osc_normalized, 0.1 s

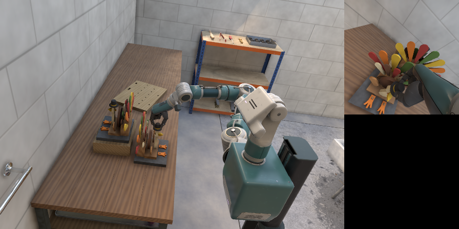R 366 -423 189, -1 -2 -100, 99 -10 -1, 11, tips 16 29 124, 16 64 125, 7 45 63, -10 43 56, -22 42 51. Base. Camera 413 659 960, -8 -84 -54, -99 2 13

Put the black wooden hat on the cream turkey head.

[0.000, -0.001, -0.011, 0.000, 0.000, 0.000, 1.00, 0.000, 0.000, 0.000, 0.000, 0.000, 0.000, 0.000, 0.000, 0.000, 0.000, 0.000, 0.000, 0.000, 0.000, 0.000, 0.000, 0.000, 0.000]
